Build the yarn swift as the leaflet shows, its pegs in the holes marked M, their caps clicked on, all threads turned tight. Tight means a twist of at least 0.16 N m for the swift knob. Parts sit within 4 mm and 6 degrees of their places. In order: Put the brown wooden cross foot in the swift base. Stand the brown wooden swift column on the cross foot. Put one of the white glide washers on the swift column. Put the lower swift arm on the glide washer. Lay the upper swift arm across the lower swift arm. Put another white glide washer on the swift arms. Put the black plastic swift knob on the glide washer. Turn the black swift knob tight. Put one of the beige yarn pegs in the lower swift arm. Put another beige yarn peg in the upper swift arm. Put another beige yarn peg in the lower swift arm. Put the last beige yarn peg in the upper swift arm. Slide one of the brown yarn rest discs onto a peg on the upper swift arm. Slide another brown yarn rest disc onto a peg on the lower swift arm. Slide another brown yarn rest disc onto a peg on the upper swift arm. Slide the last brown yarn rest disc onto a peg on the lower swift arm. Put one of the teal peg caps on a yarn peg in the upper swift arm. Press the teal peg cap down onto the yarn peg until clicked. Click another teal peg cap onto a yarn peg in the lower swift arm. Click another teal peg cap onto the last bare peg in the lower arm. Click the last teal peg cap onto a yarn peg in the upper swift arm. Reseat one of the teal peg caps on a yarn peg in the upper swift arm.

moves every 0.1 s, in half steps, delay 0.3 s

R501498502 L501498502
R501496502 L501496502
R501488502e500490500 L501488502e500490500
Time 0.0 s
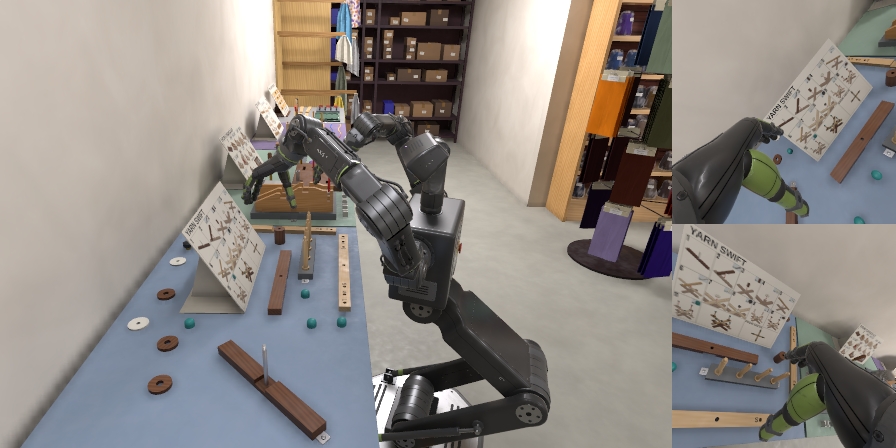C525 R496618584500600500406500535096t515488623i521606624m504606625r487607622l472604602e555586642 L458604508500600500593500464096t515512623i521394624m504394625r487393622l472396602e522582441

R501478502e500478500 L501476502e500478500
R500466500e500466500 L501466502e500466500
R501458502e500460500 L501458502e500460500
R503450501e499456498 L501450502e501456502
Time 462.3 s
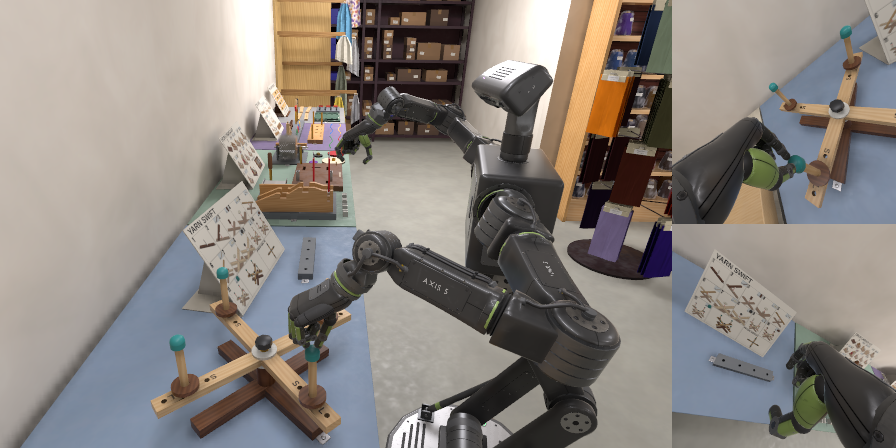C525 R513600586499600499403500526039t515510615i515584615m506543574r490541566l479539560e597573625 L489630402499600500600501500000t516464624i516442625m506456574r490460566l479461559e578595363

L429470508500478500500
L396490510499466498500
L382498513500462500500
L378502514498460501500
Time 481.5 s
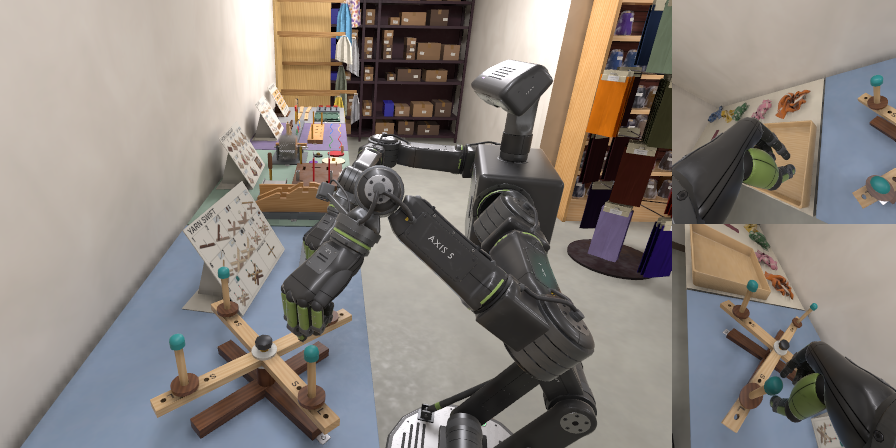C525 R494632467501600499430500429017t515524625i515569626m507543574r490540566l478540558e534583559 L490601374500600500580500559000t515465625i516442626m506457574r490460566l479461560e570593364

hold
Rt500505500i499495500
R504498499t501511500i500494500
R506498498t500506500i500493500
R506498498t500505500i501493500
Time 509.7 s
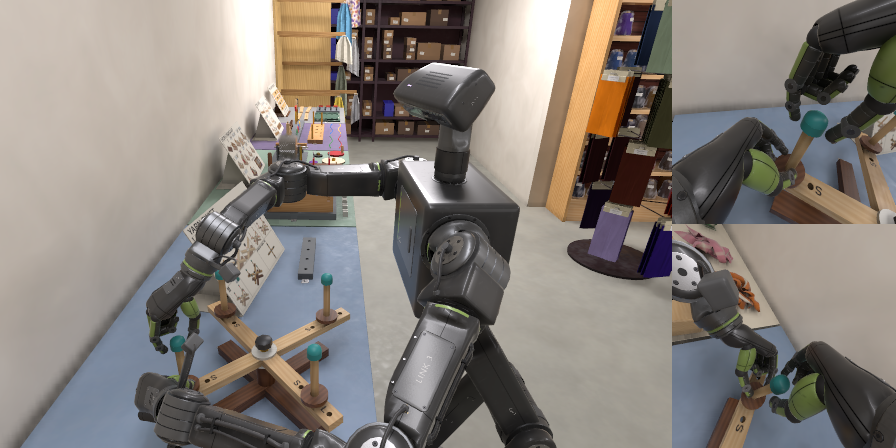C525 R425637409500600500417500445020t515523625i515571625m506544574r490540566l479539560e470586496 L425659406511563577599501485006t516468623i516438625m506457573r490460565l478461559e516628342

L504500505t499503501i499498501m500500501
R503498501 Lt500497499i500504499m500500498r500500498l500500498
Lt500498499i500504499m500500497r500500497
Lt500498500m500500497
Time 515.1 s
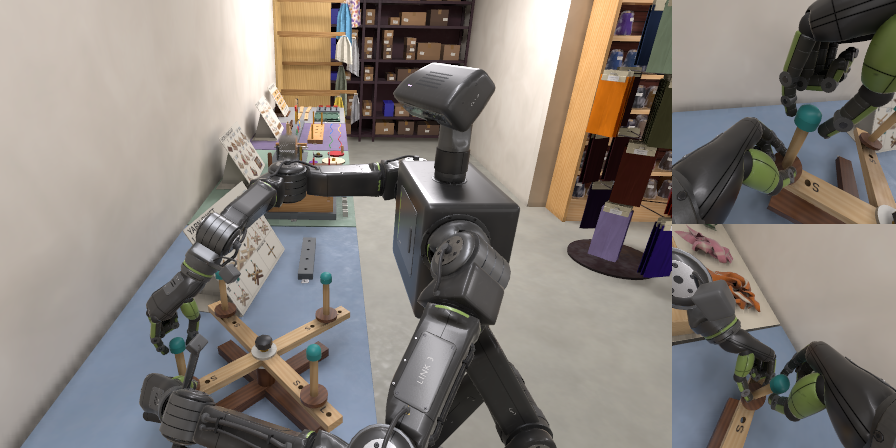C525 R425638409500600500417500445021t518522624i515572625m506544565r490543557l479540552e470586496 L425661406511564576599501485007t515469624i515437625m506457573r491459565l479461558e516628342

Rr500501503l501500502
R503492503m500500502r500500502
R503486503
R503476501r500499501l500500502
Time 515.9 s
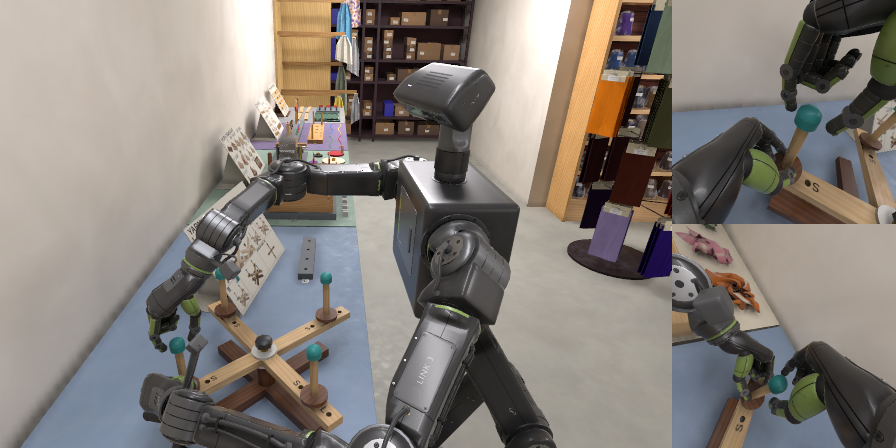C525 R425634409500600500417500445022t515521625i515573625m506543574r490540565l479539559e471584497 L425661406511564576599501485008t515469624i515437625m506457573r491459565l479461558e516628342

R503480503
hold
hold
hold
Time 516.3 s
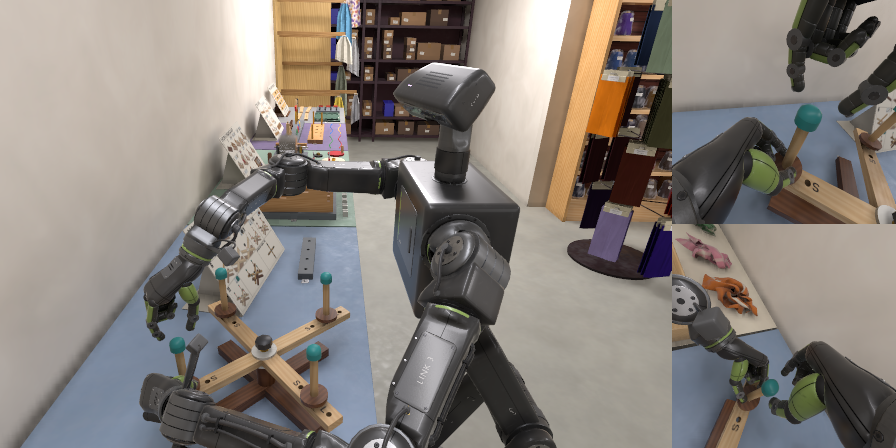C525 R425628409500600500417500445022t515521625i515573625m506543574r490540566l479539560e471581497 L425661406511564576599501485008t515469624i515437625m506457573r491459565l479461558e516628342

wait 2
Rt500497500i500504501m500500503
Rt499488502i501514502m499502518
Rt500476501i503521501m498521540
Rt500472498i507525498m498550546
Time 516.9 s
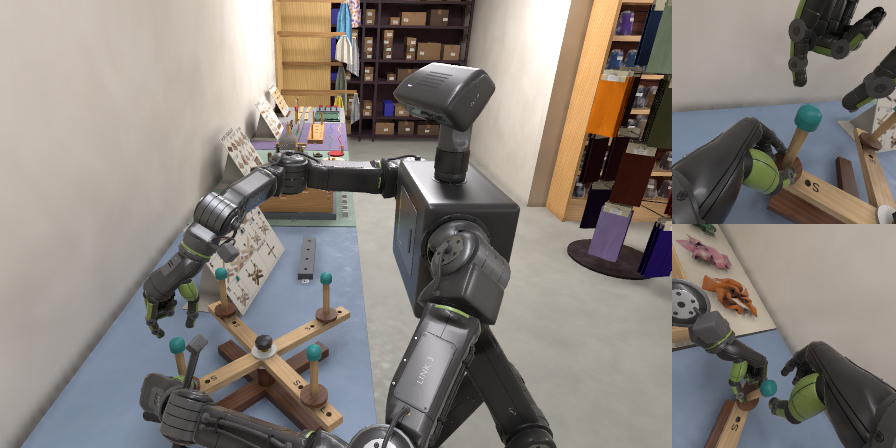C525 R425628409500600500417500445023t515521625i515574626m506543575r490540566l479539560e471581497 L425661406511564576599501485008t515469624i515437625m506457573r491459565l479461558e516628342

Rt500479496i506519497m500559531
Ri506512497m502539510
Rt500495499i503505499m502520500
hold
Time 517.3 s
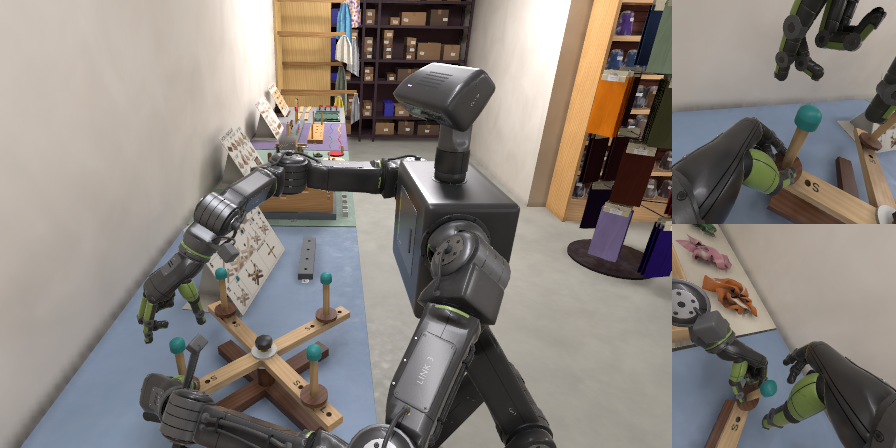C525 R425628409500600500417500445086t515493624i521601625m504586625r490540566l479539560e471581496 L425661406511564576599501485008t515469624i515437625m506457573r491459565l479461558e516628342

hold
hold
R501498502t500512501i500485501m500487500
R501502502t500516501m500487500
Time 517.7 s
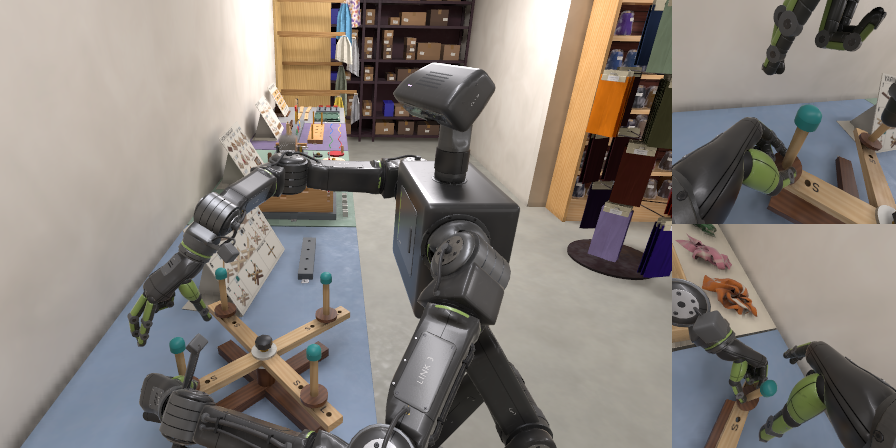C525 R425628409500600500417500445096t515488623i524606624m506606625r490540566l479539560e471581497 L425661406511564576599501485008t515469624i515437625m506457573r491459565l479461558e516628342

R503504501t500515501i500487500m500488500
R503506503t500512500i500489500m500488500
R503510503t500514500i500487500m500488500
R503512501t500513500i500488500m500488500
R503514501t500511500i500489500m500488500
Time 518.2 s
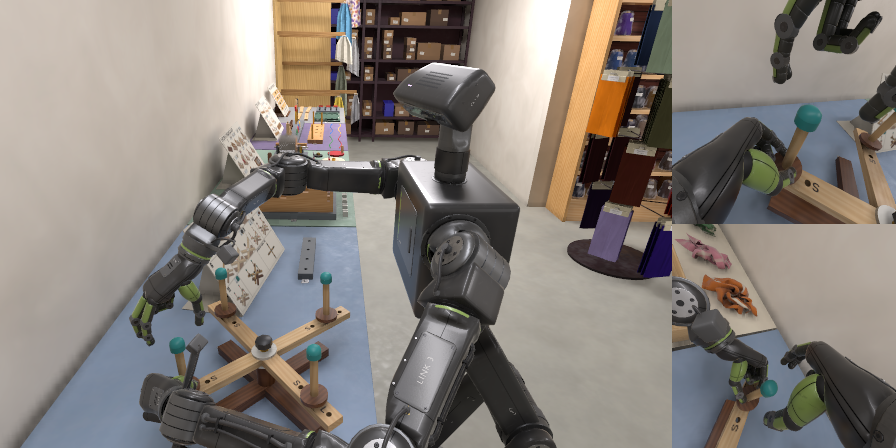C525 R425629409500600500417500445070t515505624i524589625m506590625r490540566l479539560e471581496 L425661406511564576599501485008t515469624i515437625m506457573r491459565l479461558e516628342

R503516501t500503500i500495500m500494500
R503516501t500502500i500496500m500495500
R503516501t500502500i500498500m500497500
R503514501t500499500i500499500m500499500
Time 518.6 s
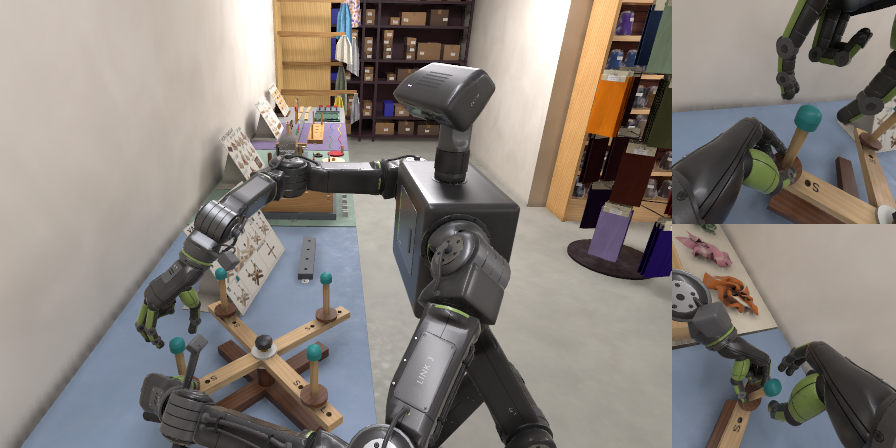C525 R425632409500600500417500445042t515518624i524574625m506575625r490540566l479539560e471583496 L425661406511564576599501485008t515469624i515437625m506457573r491459565l479461558e516628342

R503512501t501509499i500495499m500496499r500500499l500500499
R503510501t500502500i500499500m500499500r500500501l501500500
R503508503t500508498i500496499m500496499r500500499l500500499
R503506503t500498500i500502500m500501500r500500501l500500501
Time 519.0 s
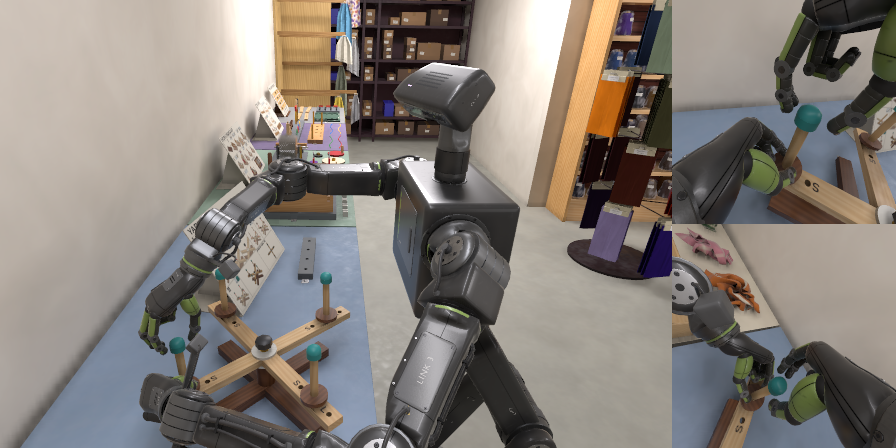C525 R425636409500600500417500445038t515520624i524572625m506573625r490540565l478539559e471585496 L425661406511564576599501485008t515469624i515437625m506457573r491459565l479461558e516628342

hold
R503500501t500496501i500503501m500502501
hold
hold
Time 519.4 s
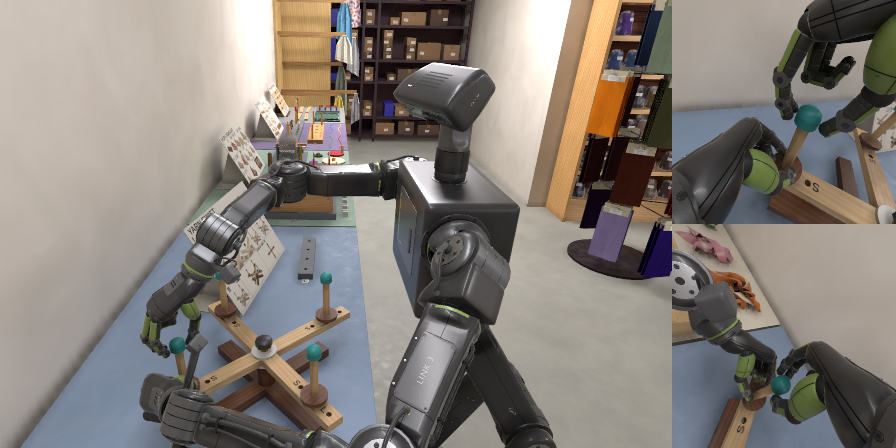C525 R425638409500600500417500445033t515523624i524571625m506572625r490540566l478539560e471586496 L425661406511564576599501485008t515469624i515437625m506457573r491459565l479461558e516628342

hold
R503496503t500505500i500494500m500495500
R506494504
Rt500505500i500494500m500495500
Rt500504500i500494500m500495500
Rt500504500i500494500m500495500
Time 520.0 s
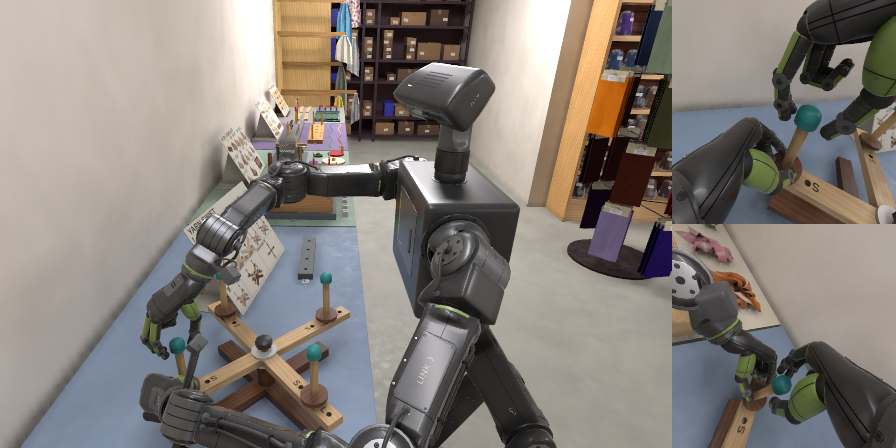C525 R426638409500600500417500445029t515524624i524568626m506569625r490540566l478539560e471586496 L425661406511564576599501485008t515469624i515437625m506457573r491459565l479461558e516628342

Rt500504500i500496500m500495500
Rt500499500i500500499m500497500
Rt501510497i499494498m500496498r500500499l501500499 Lt500501501i500499500m500500501r499500502l500500501
Rt502522493i498488496m500491496r500500497l501500497
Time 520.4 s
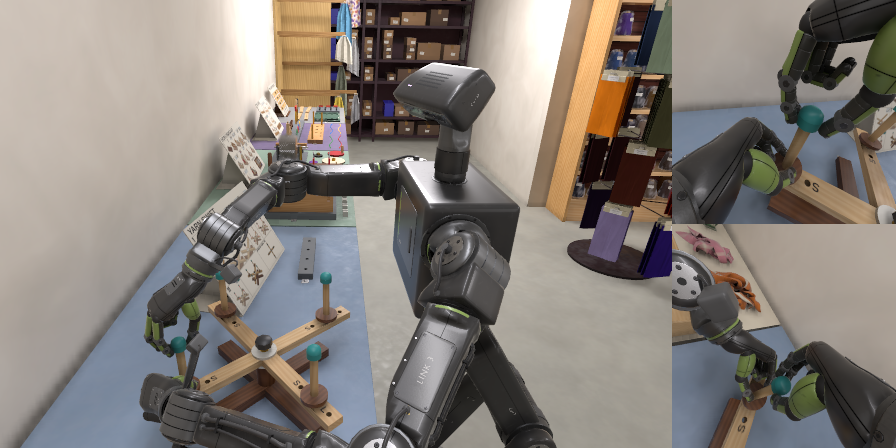C525 R426637409500600500417500445023t515526625i524564626m506564626r490540566l478539560e471586496 L425661406511564576599501485008t515469624i515437625m506457573r491459565l479461558e516628342

Rt502526491i498487496m500490495
Rt502522493m500491496r500500497l501500497 Lt499501500
Rr500500497l501501497 Lt499501500
Rr500500497
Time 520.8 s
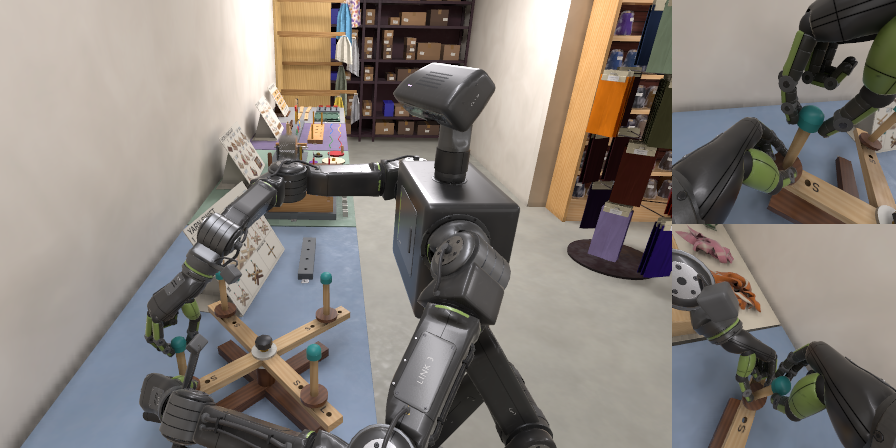C525 R426638409500600500417500445020t515528624i524563625m506563625r490540564l479539558e471586496 L425661406511564576599501485009t516470625i516436625m506457574r490459566l479461559e516628342

Rm499491496r500500497l500500498
Rr500500497l500500498 Lt498501500
R503496503
R503494503 L503500501
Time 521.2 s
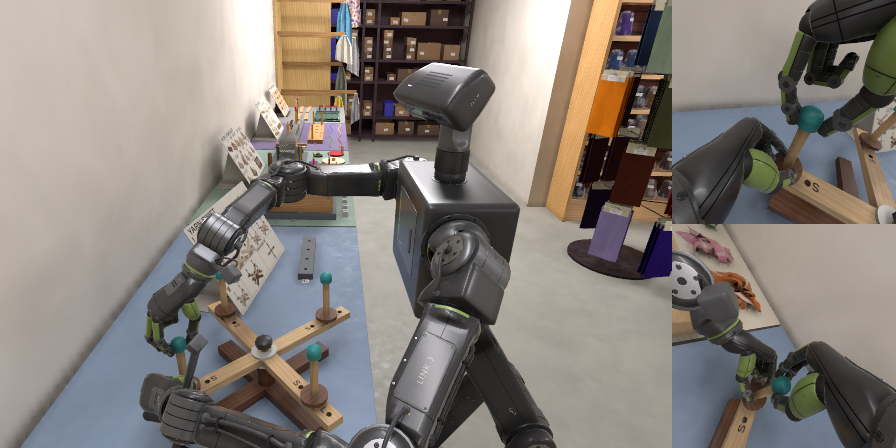C525 R426638409500600500417500445020t515528624i524562625m506563625r490540560l479540555e471586496 L425661406511564576599501485009t516470624i516436625m506457574r490459566l479461559e516628342

R501492502r500501498l500501498 L503502501
R501490502 Lt498502500
R503490501t503525491i498487496m500489495 L503504503i499499500
R503488503t504528489i497485495m500488494r499501499l500501499 L503506503
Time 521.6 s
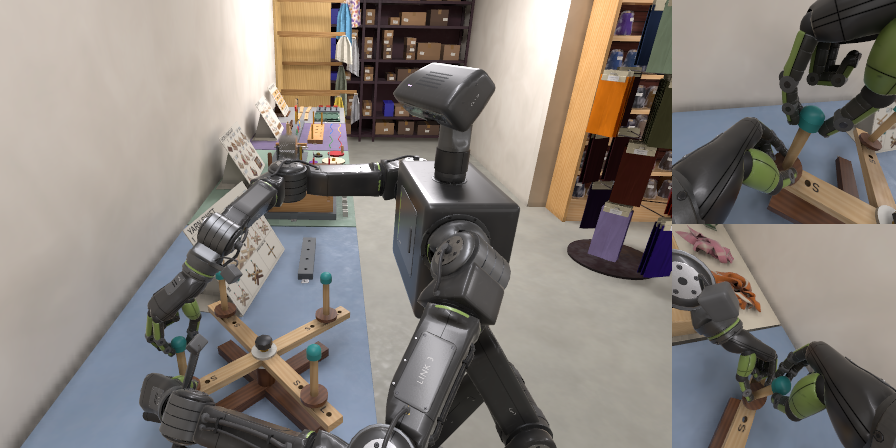C525 R426637409500600500417500445019t515528624i524562625m506563625r491540558l479540553e471586496 L425661406511564576599501485009t516470624i516436625m506457574r490459566l479461559e516628342

R501488504t504530488i497484494m500487494 L503508503t496502500
R501486502r499501499 Lt496501500
Rr500502499l500501500 L505510502t495501500i499498501
hold
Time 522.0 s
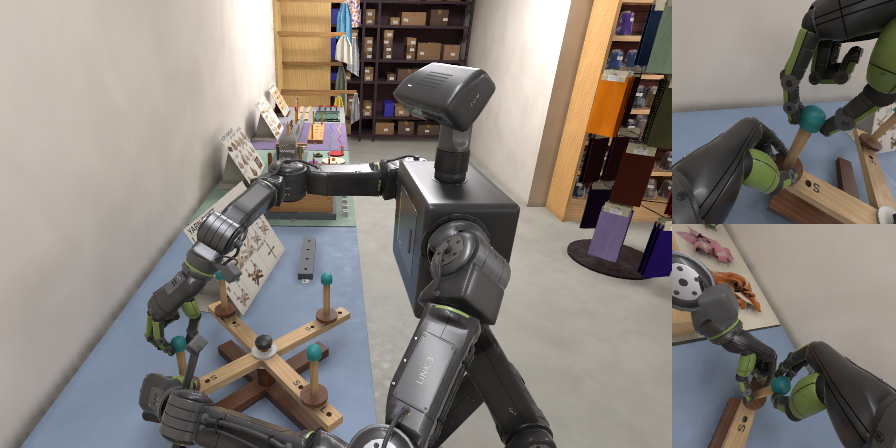C525 R426637409500600500417500445019t515529624i524563626m506563625r490541557l478541551e471585496 L425660406511563577599502485010t517471624i516437625m506457574r490459566l479461559e516628342

Lt494501500
Li498497501
Lt493500500
Li498496501
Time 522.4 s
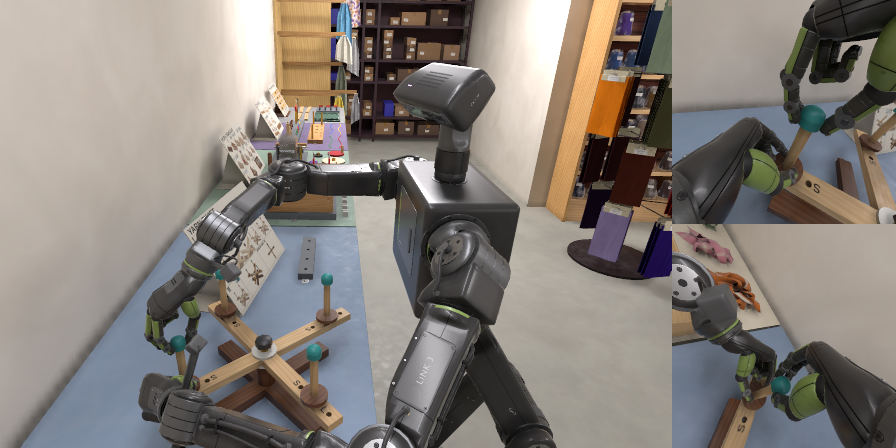C525 R426637409500600500417500445019t515529624i524563626m507563625r490543556l478542551e471585496 L425660406511563577599502485009t517471624i515437625m506457574r490459566l479461559e516628342

R503488501 L505514502i498496500
R503486501
Lt493500499
R503484503 L507516502i498496501
Lt495501500i499498500
R503500503 L503504503i499499500
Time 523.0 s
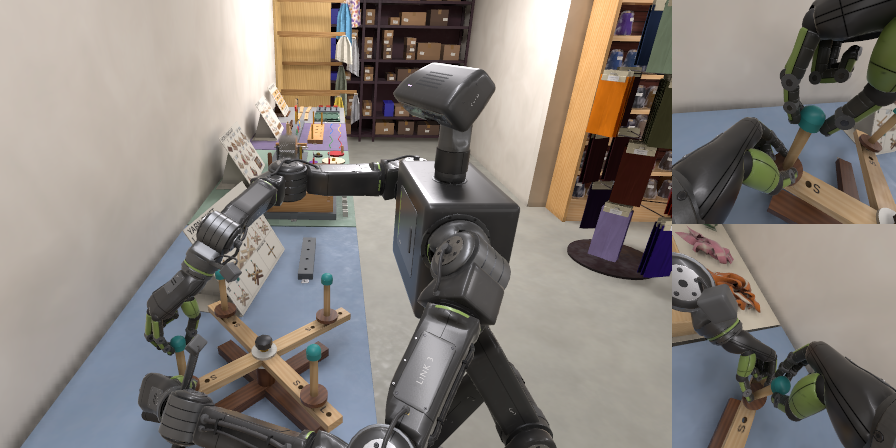C525 R426636409500600500417500445019t515529624i524562625m507563625r490543556l478542551e471585496 L425661406511563577599502485010t516471625i515436625m506456574r490459566l479461559e516629342

R501500504
Li499500500
Lt496503500
L503504503i499500500
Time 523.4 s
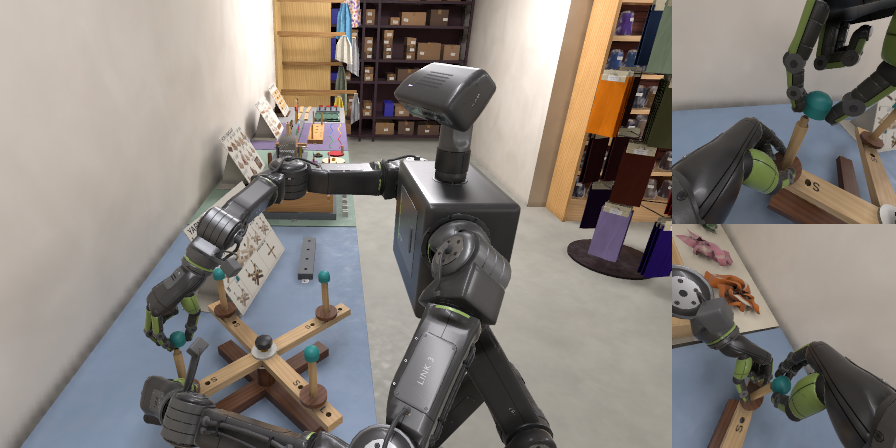C525 R426634409499600500417499445019t515529624i524562625m507563625r490543556l478542551e471584496 L425662406511563576599501485009t514470624i515434626m506456574r490459566l479461559e516629342

Li499501500
hold
L503504503t497503501
L503498501500500500500
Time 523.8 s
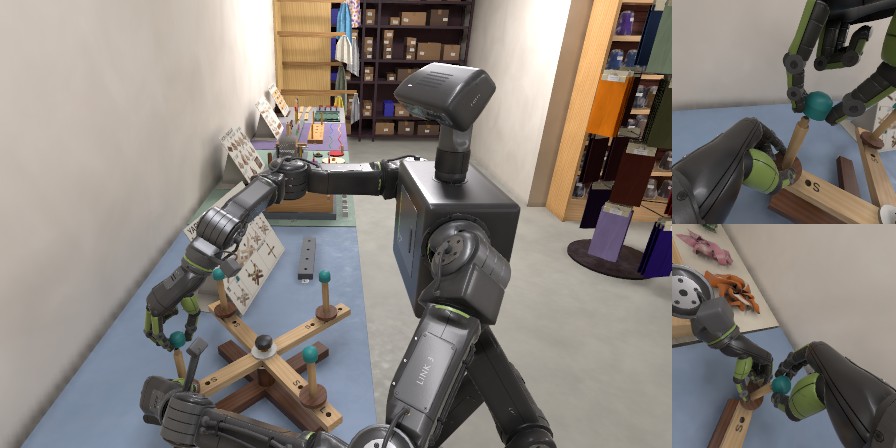C525 R426634409500600500417500445019t515529624i524562625m507563625r490543556l478542551e471584496 L425662406511563576599501485010t514470624i515435626m506456574r490459566l479461559e516629343

Li500501500
Rt505529488m499486493
Lt497502500
L503498501
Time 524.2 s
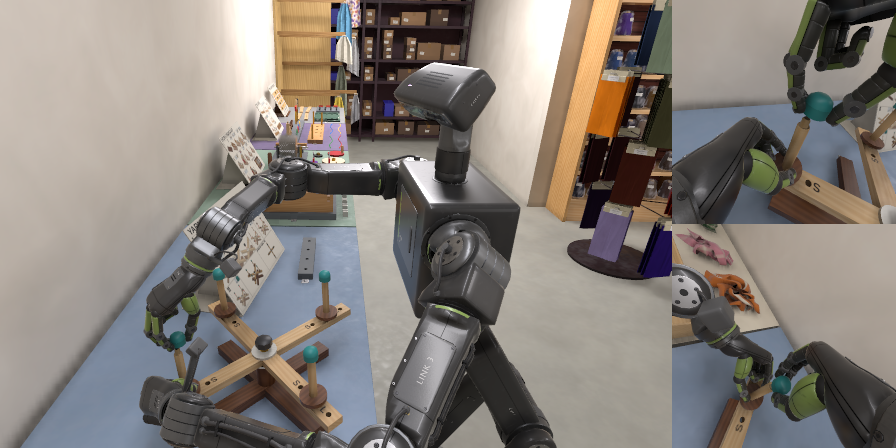C525 R426635409500600500417500445019t515529624i524562625m507563625r490543556l478542551e471584496 L425662406511563577599501485010t514471625i515436626m506457574r490459566l479461559e516629342

Lt498501499
Li499500499
L503498503
L503498501i499499499
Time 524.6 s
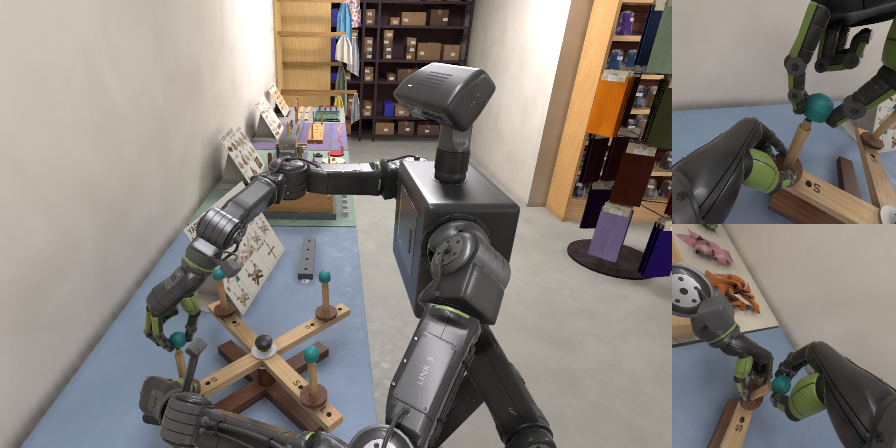C525 R426635409500600500417500445019t516529624i524563625m507563625r490543556l478542551e471584496 L425662406511563577599501485010t514472625i515436626m506457574r490459566l479461559e516629342

hold
Lt499500500i499499500
hold
Lt499504501i500495501
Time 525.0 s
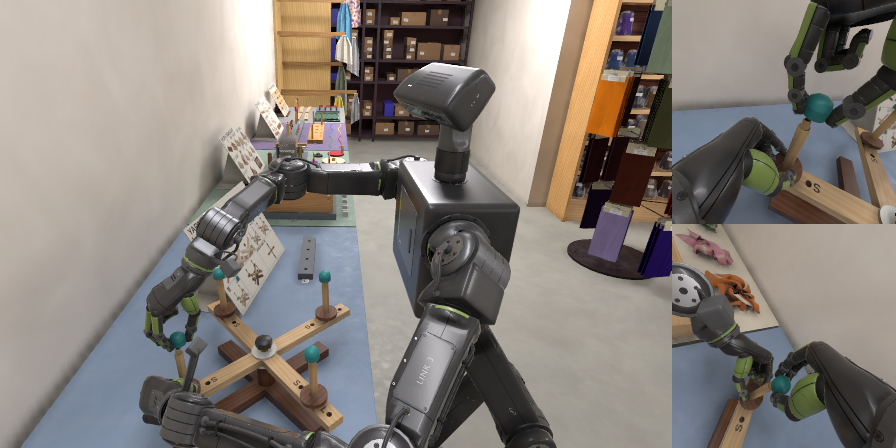C525 R426635409500600500417500445019t516529624i524563625m507563625r490543556l478542551e471584496 L425662406511563577599501485011t514472624i515436625m506456574r490459566l479461559e516629342

R503486501 Lt499514501i500487501
R503470501 L501496504t499516500
R499464503 L503488503t499515500i500489500
R491468505t503529489m499487495 L505476502t500510499i500496500
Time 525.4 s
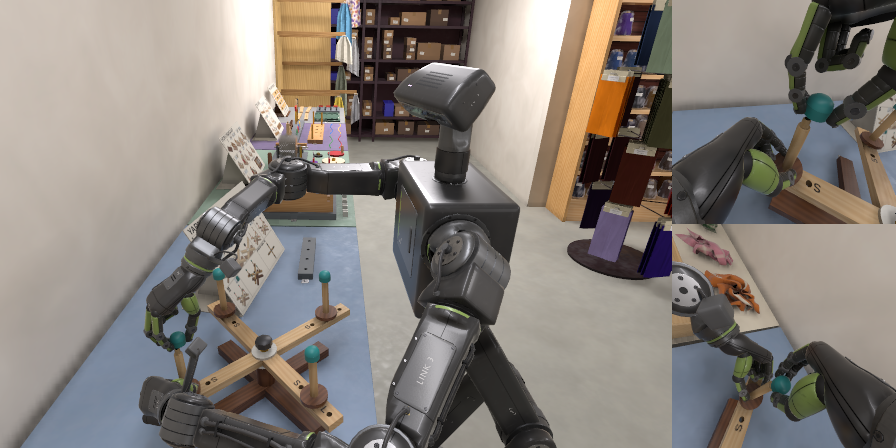C525 R426634409500600500417500445019t516529624i524563625m507563625r490543556l478542551e471584496 L425662406511563577599501485013t514473624i515434625m506456574r490459566l479461559e516629342

R491478505 L502464487t500503500i500500499
L497456467t501496500i500502500
L495452455t501494500
L495452453t501495500
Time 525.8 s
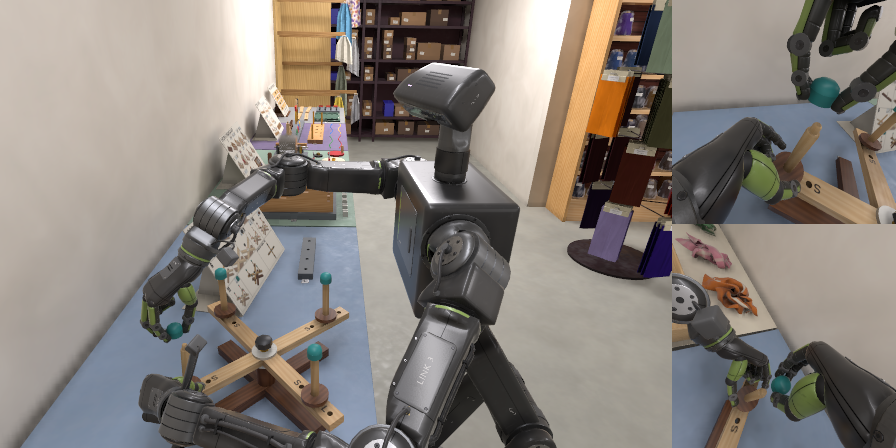C525 R424628409500600500417500445019t516529624i524563625m506563625r490543556l478542551e471581496 L425659406511563577599501485036t514490624i515421626m506456574r490459566l479461559e516627341

L494454451
L495454453t500498500
L495456453t500499500
R503496503 L495456453
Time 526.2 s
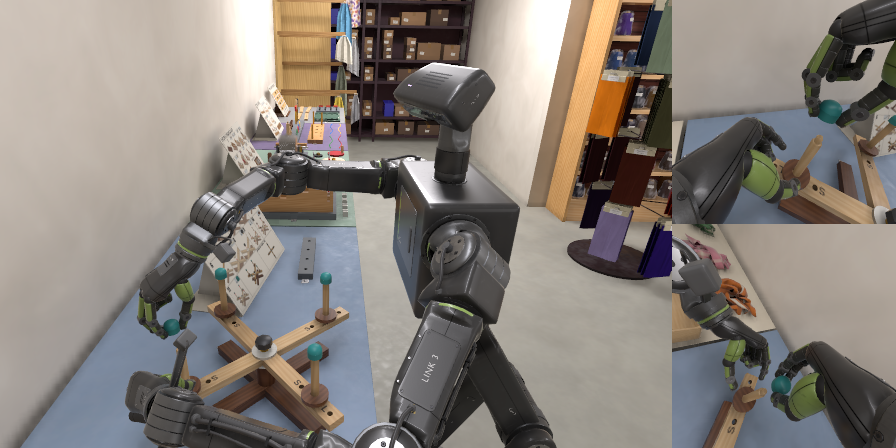C525 R424628409500600500417500445019t516529624i524563625m506563625r490543556l478542551e471581496 L424649396511563577599501485030t515485624i515423626m506456574r490459566l479461559e516622338

L496454453
L496454453
L496462459
L497468467
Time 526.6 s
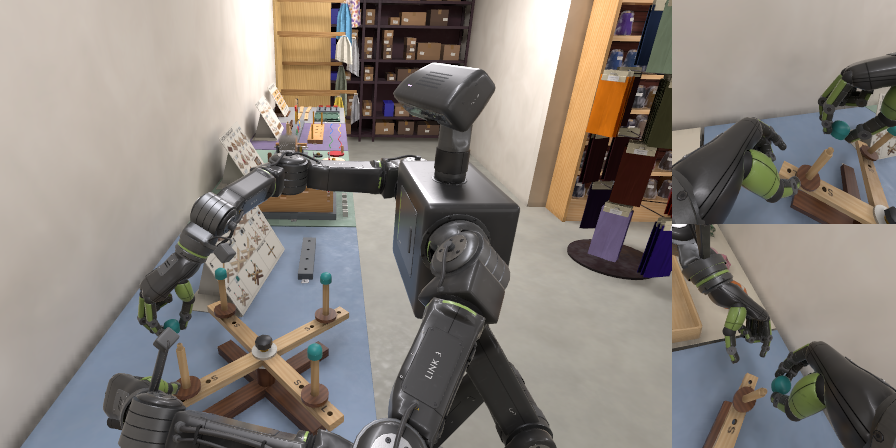C525 R424628409500600500417500445019t516529624i524563625m506563625r490543556l478542551e471581496 L422640385511563577599501485029t515483624i515423626m506456574r490459566l479461559e516618336

L498478482
L500490494498500501500
hold
hold
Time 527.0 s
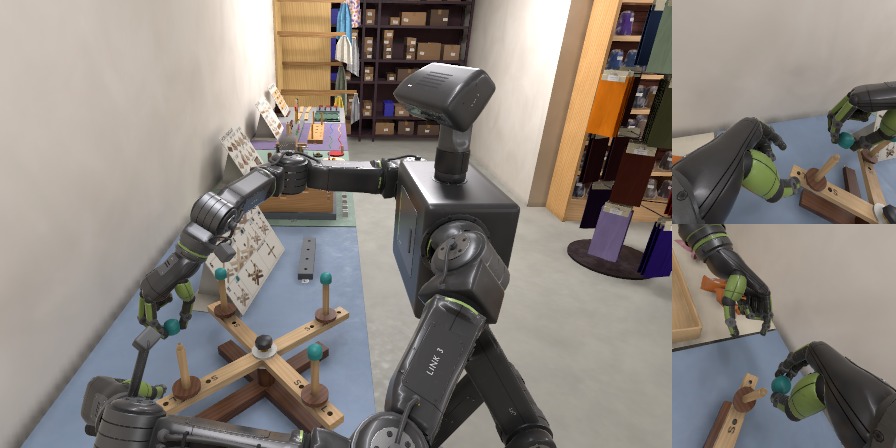C525 R424627409500600500417500445019t516529624i524563625m506563625r490543556l478542551e471581496 L421633376511563577599501485029t515483624i515423626m506456574r490459566l479461559e514615336

R511512501497500499500 L503496503
R516526499495500498500
R513530502496500499500
R508526504
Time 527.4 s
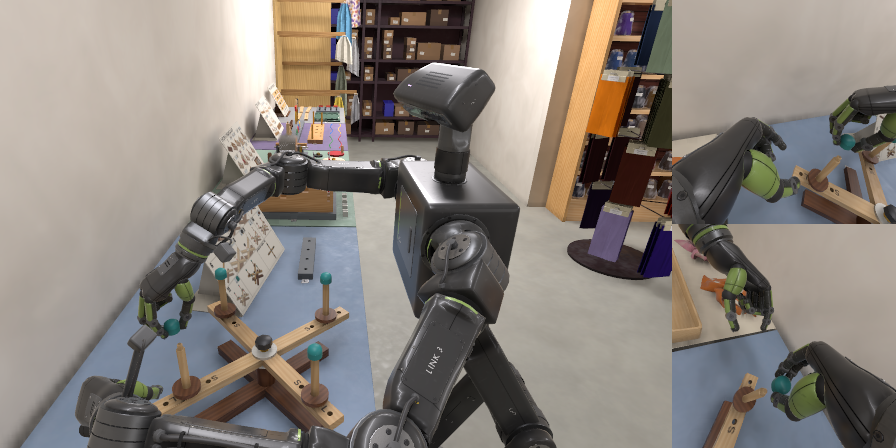C525 R424628409500600500417500445019t516529624i524563625m506563625r490543556l478542551e471581496 L421633376511564576599501485029t515483624i515423626m506456574r490459566l479461559e514615336

R505524502
R504518501t502529489
R504516501
R503516501
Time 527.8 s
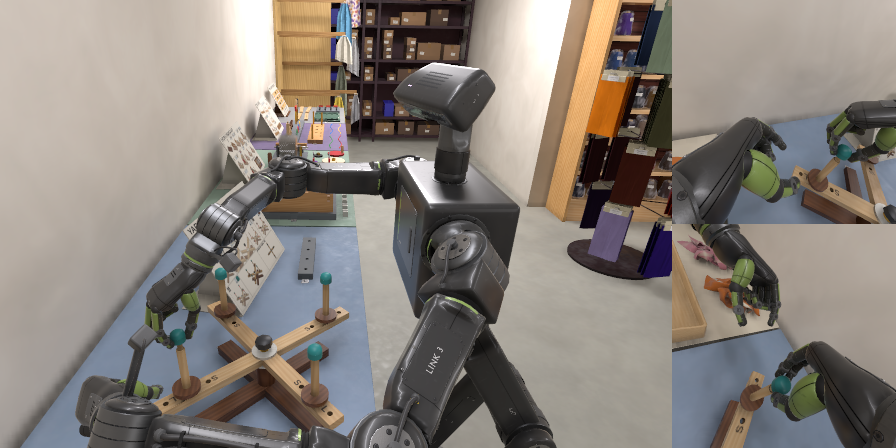C525 R426634409500600497417499445019t516529624i524563625m506563625r490543556l478542551e470585498 L421633376511564576599501485029t515483624i515423626m506456574r490459566l479461559e514615336

R501512504
hold
hold
R503490503
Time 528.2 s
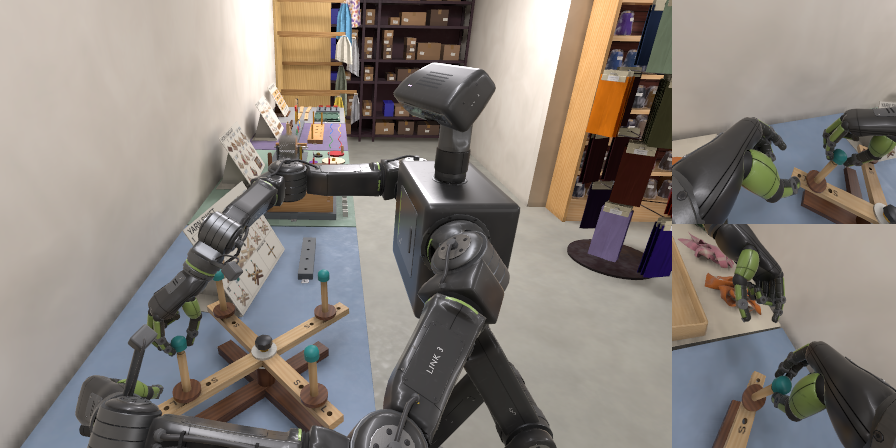C525 R426637408500600497417498445019t515529624i524562625m506563625r490543556l478542551e470586497 L421632376511564576599501485029t515483624i515423626m506456574r490459566l479461559e514615336

R503472503
R497466503
R491470505
R495480504
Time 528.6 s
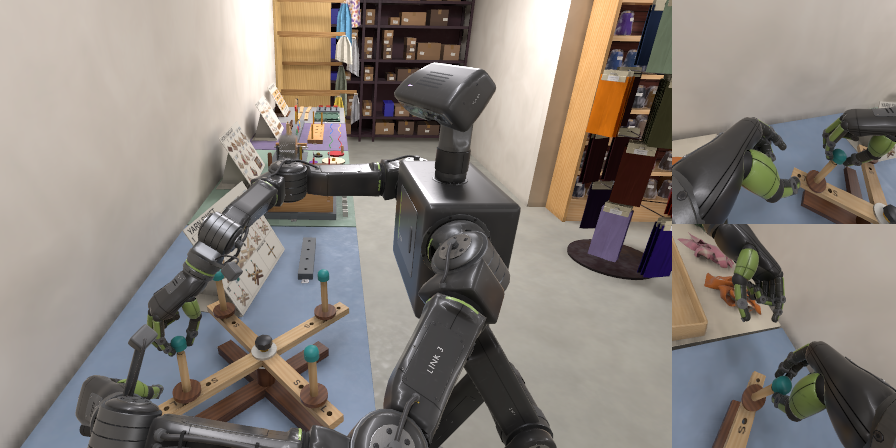C525 R426636409500600497417499445019t514529624i524562625m506563625r490543556l478542551e470585497 L421633376511564576599501485029t515483624i515423626m506456574r490459566l479461559e514615336

hold
hold
Rt505529488m499486493
hold
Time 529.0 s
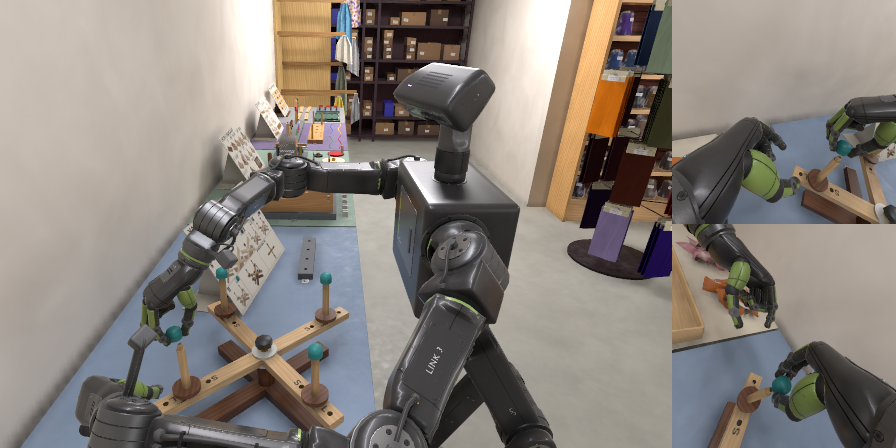C525 R425631409500600498417499445019t514529624i524562625m506563625r490543556l478542551e471583497 L421632376511564576599501485029t515483624i515423626m506456574r490459566l479461559e514615336

hold
R509502501501500504500
R515508499504500507500
R510512499
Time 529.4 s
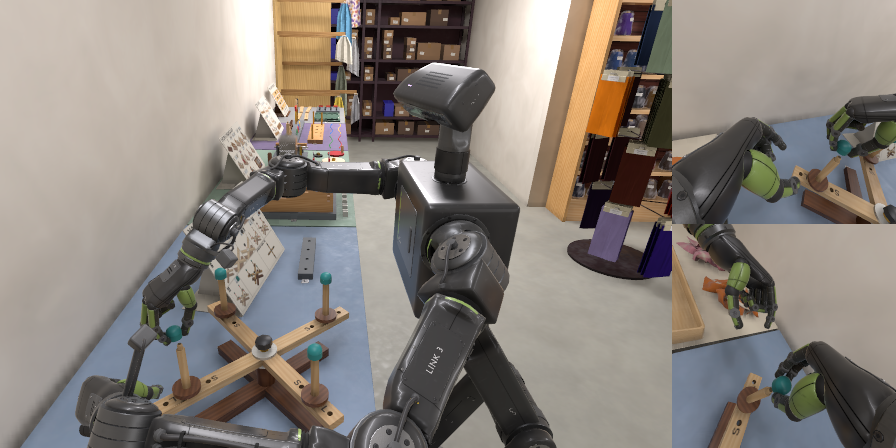C525 R425631409500600497417499445018t515529624i524562625m505562625r490543556l478542551e471583497 L421633376511564576599501485029t515483624i515423626m506456574r490459566l479461559e514615336

R506514500
R503516503
R501516504
R501516504
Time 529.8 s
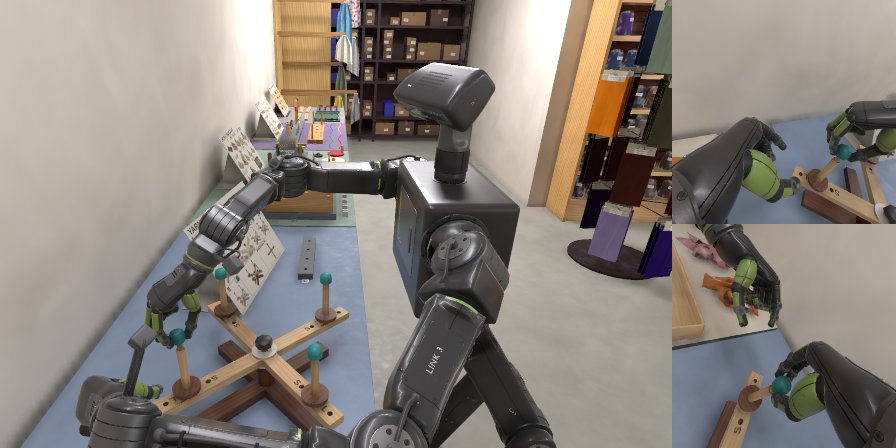C525 R426633408497600500417498445018t515529624i524562625m505562625r490543556l478542551e471583496 L421632376511564576599501485029t515483624i515423626m506456574r490459566l479461559e514615336

R503514503
R503508501
hold
hold
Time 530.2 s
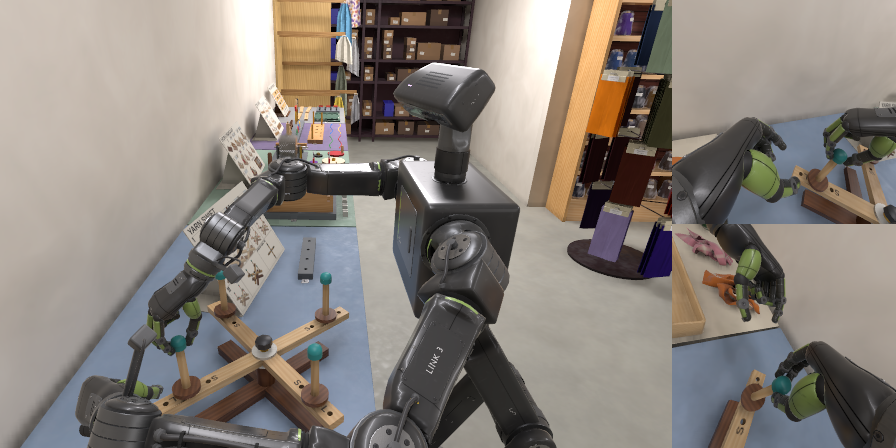C525 R426637408498600499417498445018t515529624i524562625m505562625r490543556l478542551e471585496 L421633376511564576599501485029t515483624i515423626m506456574r490459566l479461559e514615336

R503500503
hold
R504498501
R508498497
R509498495
R509498495
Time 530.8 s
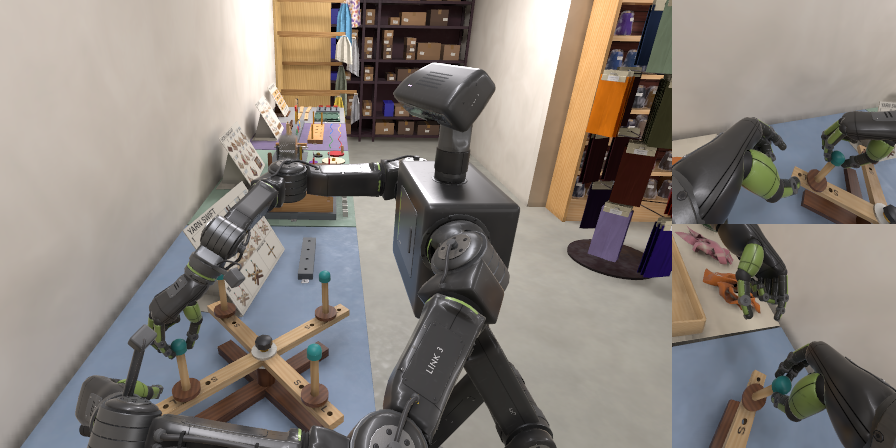C525 R426638408498600500417498445018t515529624i524562625m505562625r490543556l478542551e471586496 L421633376511564576599501485029t515483624i515423626m506456574r490459566l479461559e514615336

R509498495
R509498497t503529489i497483494m501488494
R509498497
R509498497
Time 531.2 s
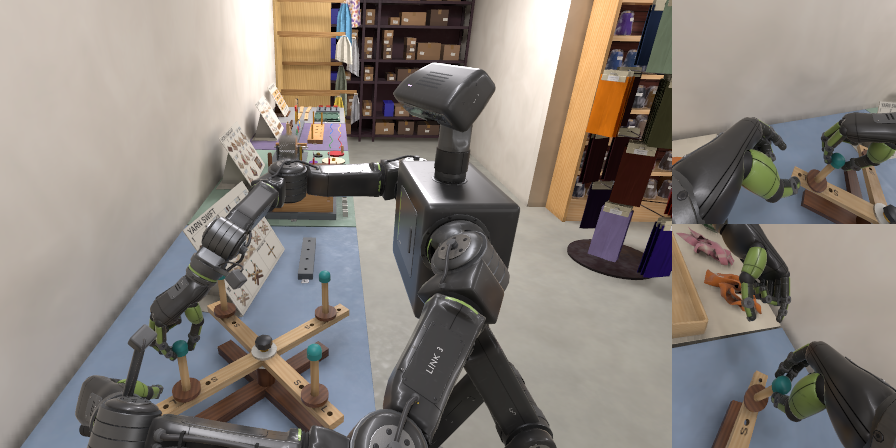C525 R427638407497600500417498445018t515529624i524562625m505562625r490543556l478542551e471585495 L421633376511564576599501485029t515483624i515423626m506456574r490459566l479461559e514615336

hold
hold
hold
R504498501
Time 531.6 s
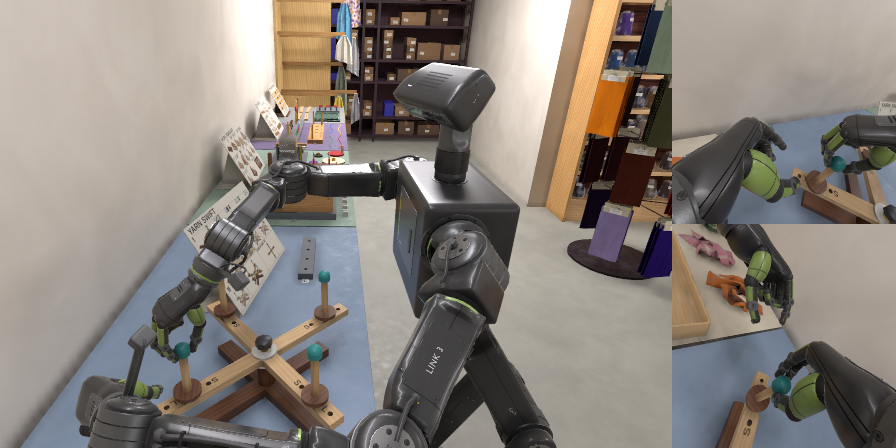C525 R429638405497600500417498444019t515529624i524562626m507563625r490543556l478542551e471585494 L421633376511564576599501485029t515483624i515423626m506456574r490459566l479461559e514615336

R508498497
R509498495
R507498496
hold
Rt505529489
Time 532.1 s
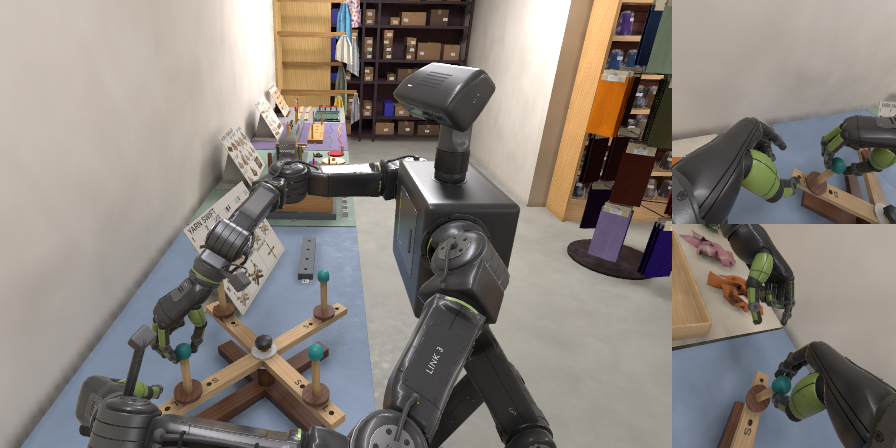C525 R430638405497600500417498445019t514529624i524562625m507563625r490543556l478542551e471585494 L421633376511564576599501485029t515483624i515423626m506456574r490459566l479461559e514615336

hold
hold
R504498501
R508498499
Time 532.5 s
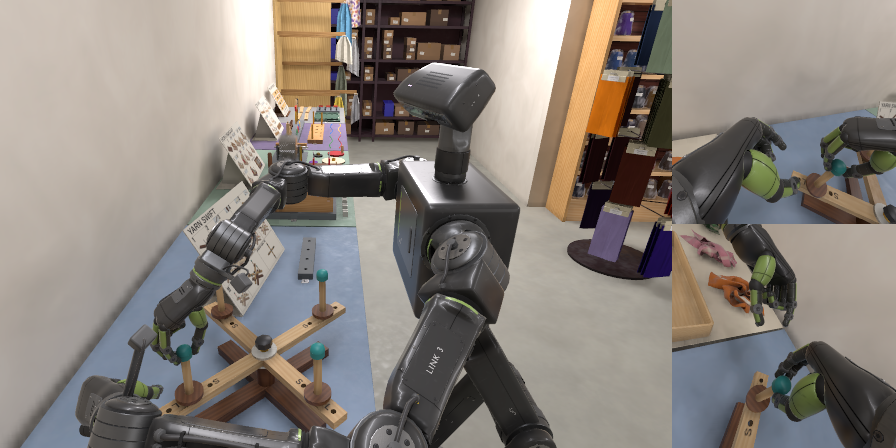C525 R430638404497600500417498445019t514529624i524562625m507563625r490543556l478542551e471585493 L421633376511564576599501485029t515483624i515423626m506456574r490459566l479461559e514615336

hold
hold
hold
R499498504t506529489m499487495
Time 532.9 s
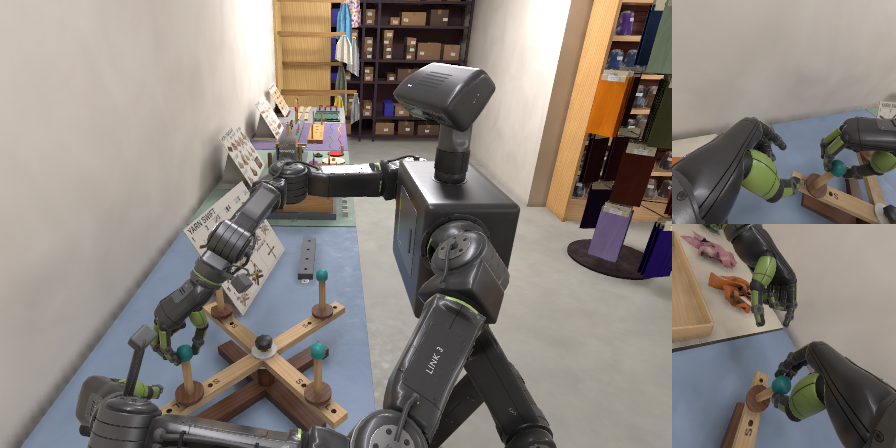C525 R431638404498600500417498445019t515529624i524562626m507563625r490543556l478542551e471585493 L421633376511564576599501485029t515483624i515423626m506456574r490459566l479461559e514615336

R496498508
R494500508
R496500508
R498498507
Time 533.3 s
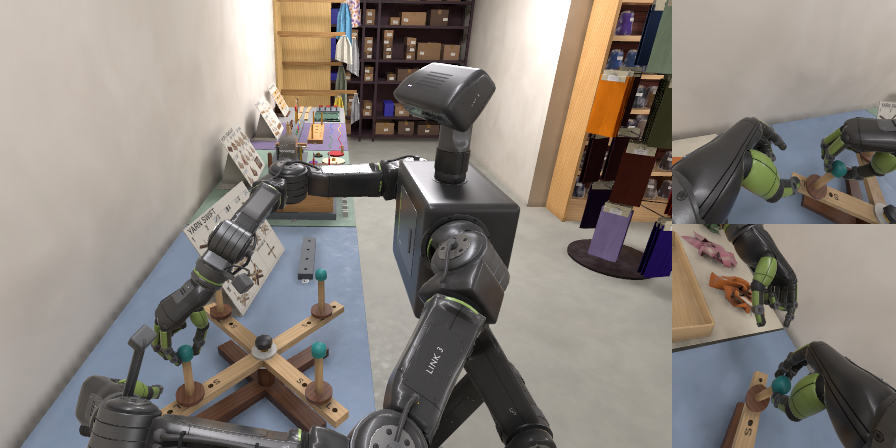C525 R430638404497600500417498444019t516529624i524562626m506563625r490543556l478542551e471585493 L421633376511564576599501485029t515483624i515423626m506456574r490459566l479461559e514615336

hold
hold
hold
Rt502515496i498491497m500494498
